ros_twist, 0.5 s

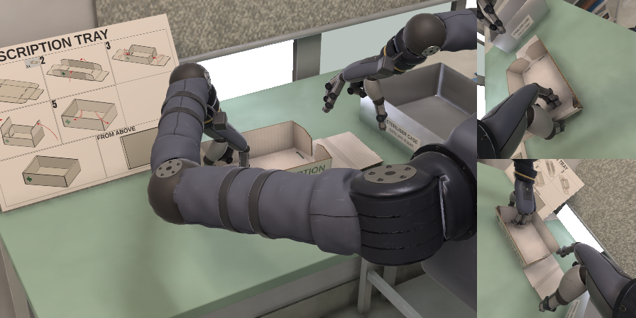R 522 -99 139, 5 2 -100, 93 37 5, 96, tips 15 -12 123, 24 104 125, 6 106 125, -10 41 67, -22 39 60. L 602 156 36, 3 28 -96, 10 96 28, 29, tips 15 -27 123, 24 -70 125, 6 -72 126, -10 -41 61, -21 -40 55. Base. Camera -473 782 882, 72 -44 -54, -53 -84 -1

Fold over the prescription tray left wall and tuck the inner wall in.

right_twist: {linear: {x: 0.000, y: 0.000, z: 0.000}, angular: {x: 0.00, y: 0.00, z: 0.00}}
right_gripper: {position: 0.096}
right_thumb: {thumb_x: 0.000, thumb_y: 0.000, thumb_z: 0.000}
right_index: {index_x: 0.000, index_y: 0.000, index_z: 0.000}
right_middle: {middle_x: 0.000, middle_y: 0.000, middle_z: 0.000}
right_ring: {ring_x: 0.000, ring_y: 0.000, ring_z: 0.000}
right_little: {little_x: 0.000, little_y: 0.000, little_z: 0.000}
left_twist: {linear: {x: 0.001, y: 0.006, z: 0.004}, angular: {x: -0.69, y: 0.08, z: 0.00}}
left_gripper: {position: 0.010}
left_thumb: {thumb_x: 0.002, thumb_y: -0.016, thumb_z: -0.005}
left_index: {index_x: 0.000, index_y: 0.008, index_z: -0.001}
left_middle: {middle_x: -0.001, middle_y: 0.010, middle_z: -0.002}
left_ring: {ring_x: 0.000, ring_y: 0.000, ring_z: -0.003}
left_little: {little_x: -0.001, little_y: 0.000, little_z: -0.002}
cmd_vel: {linear: {x: 0.000, y: 0.000}, angular: {z: 0.000}}
